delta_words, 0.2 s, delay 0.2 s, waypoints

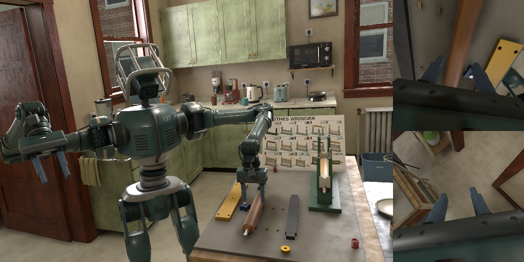R -396 268 770, 40 76 -50, -78 0 -63, 45. L 169 561 1137, 1 100 0, -93 1 37, 59. Base. Camera 655, -2 23 97, 100 10 0

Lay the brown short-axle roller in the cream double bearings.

R right 0 tipaway 0 L down 46 away 1 ccw 1 tipleft 1 B500500500
